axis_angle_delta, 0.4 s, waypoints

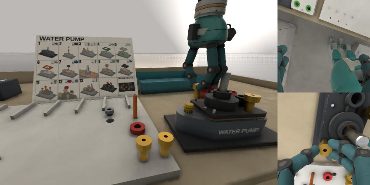R 379 -325 117, -1 0 -100, -99 16 0, 15, tips 0 -16 145, 12 15 146, -12 16 146. L 344 275 398, 0 0 -100, 0 -100 0, 126, tips 0 75 145, 12 -74 147, -12 -74 147. Base. Head -29 18. Camera 190 -45 190, 83 -45 -31, -48 -88 0

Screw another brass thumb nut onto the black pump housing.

right position: 0.0 0.1 -0.4; gripper: 0.1; thumb: 0.0 1.5 -0.6; index: 0.0 -1.0 -0.4; middle: 0.0 -1.2 -0.5
left position: 0.0 0.0 0.0
base: 0.0 0.0 0.0
head: 0.2 -0.1
